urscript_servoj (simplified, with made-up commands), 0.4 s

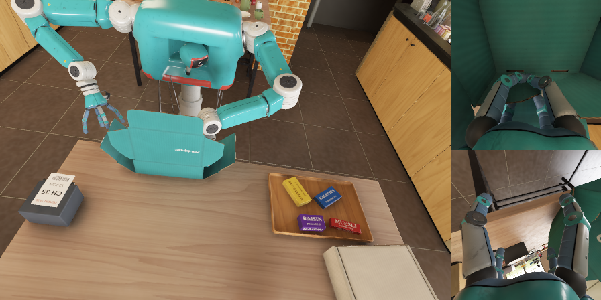R joints 45 89 -72 136 45 -34 37, 380 -282 917, 47 38 -79, 58 54 61, 126, tips 0 -71 123, 70 0 123, 0 70 123, -70 0 123. L joints 76 39 -82 91 -97 75 -66, 471 132 886, 1 -2 -100, -69 -73 1, 1, tips 0 6 124, 6 0 122, 0 -9 122, -8 0 123. Torso joints 478. Base. Camera 1056 166 1636, -66 5 -75, -8 99 13
right: servoj([0.7934, 1.5562, -1.2552, 2.3733, 0.7932, -0.5999, 0.6391])
right: rq_move(0)
right: set_thumb([0.000, -0.071, 0.123])
right: set_index([0.070, 0.000, 0.123])
right: set_middle([0.000, 0.070, 0.123])
right: set_ring([-0.070, 0.000, 0.123])
left: servoj([1.3331, 0.6844, -1.4310, 1.5894, -1.6927, 1.3161, -1.1511])
left: rq_move(253)
left: set_thumb([0.000, 0.006, 0.124])
left: set_index([0.006, 0.000, 0.122])
left: set_middle([0.000, -0.009, 0.122])
left: set_ring([-0.008, 0.000, 0.123])
set_torso([0.478])
set_base([0.000, 0.000, 0.0000])

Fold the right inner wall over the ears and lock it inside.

right: servoj([0.6394, 1.3751, -1.1536, 2.4531, 0.4251, -0.7820, 0.9234])
right: set_middle([0.000, 0.071, 0.124])
right: set_ring([-0.071, 0.000, 0.123])
left: servoj([1.3211, 0.6773, -1.4361, 1.5696, -1.6868, 1.3113, -1.1673])
left: rq_move(255)
left: set_thumb([0.000, -0.020, 0.105])
left: set_index([-0.024, 0.000, 0.096])
left: set_middle([0.000, 0.022, 0.097])
left: set_ring([0.023, 0.000, 0.097])
